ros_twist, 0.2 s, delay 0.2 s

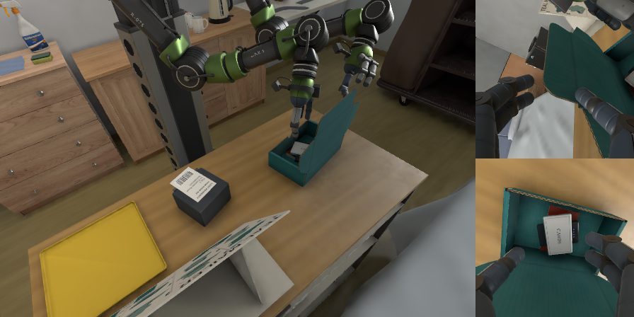R 574 20 968, 2 7 -100, -33 94 5, 71, tips 0 -45 145, 12 43 147, -12 44 147. L 657 141 1058, 41 -88 -24, -47 2 -88, 48, tips 0 33 146, 12 -32 147, -12 -32 146. Base. Camera 867 -492 1430, -52 46 -72, 71 70 -8

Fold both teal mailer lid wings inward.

right_twist: {linear: {x: 0.033, y: -0.082, z: 0.130}, angular: {x: 1.26, y: -0.14, z: -0.61}}
right_gripper: {position: 0.037}
right_thumb: {thumb_x: 0.000, thumb_y: 0.042, thumb_z: -0.007}
right_index: {index_x: 0.000, index_y: -0.034, index_z: -0.005}
right_middle: {middle_x: 0.000, middle_y: -0.034, middle_z: -0.005}
left_twist: {linear: {x: -0.001, y: -0.002, z: 0.001}, angular: {x: 0.00, y: 0.00, z: 0.00}}
left_gripper: {position: 0.048}
left_thumb: {thumb_x: 0.000, thumb_y: 0.000, thumb_z: 0.000}
left_index: {index_x: 0.000, index_y: 0.000, index_z: 0.000}
left_middle: {middle_x: 0.000, middle_y: 0.000, middle_z: 0.000}
cmd_vel: {linear: {x: 0.000, y: 0.000}, angular: {z: 0.00}}
